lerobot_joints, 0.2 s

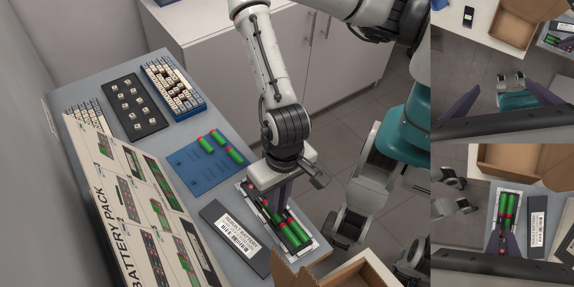R joints -47 128 31 117 104 -60 -13, 398 -299 35, 0 0 -100, 87 -48 1, 13. L joints 141 31 -93 108 -41 97 -100, 289 93 326, 0 0 -100, 0 -100 0, 128. Torso joints 391. Base. Camera 766 -168 719, -51 -39 -77, -52 85 -8
{"right_j1.pos": -47.1, "right_j2.pos": 128.1, "right_j3.pos": 31.0, "right_j4.pos": 116.7, "right_j5.pos": 104.3, "right_j6.pos": -59.9, "right_j7.pos": -13.4, "right_grip.pos": 10, "left_j1.pos": 141.0, "left_j2.pos": 30.5, "left_j3.pos": -93.4, "left_j4.pos": 108.3, "left_j5.pos": -41.1, "left_j6.pos": 97.3, "left_j7.pos": -100.1, "left_grip.pos": 100, "t1.pos": 391.1, "forward.pos": 0.0, "left.pos": 0.0, "turn_left.pos": 0.0}

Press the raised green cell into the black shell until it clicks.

{"right_j1.pos": -48.2, "right_j2.pos": 128.3, "right_j3.pos": 30.8, "right_j4.pos": 116.1, "right_j5.pos": 104.3, "right_j6.pos": -59.3, "right_j7.pos": -13.7, "right_grip.pos": 11, "left_j1.pos": 140.9, "left_j2.pos": 30.2, "left_j3.pos": -93.5, "left_j4.pos": 107.8, "left_j5.pos": -41.1, "left_j6.pos": 97.4, "left_j7.pos": -100.3, "left_grip.pos": 100, "t1.pos": 390.2, "forward.pos": 0.0, "left.pos": 0.0, "turn_left.pos": 0.0}
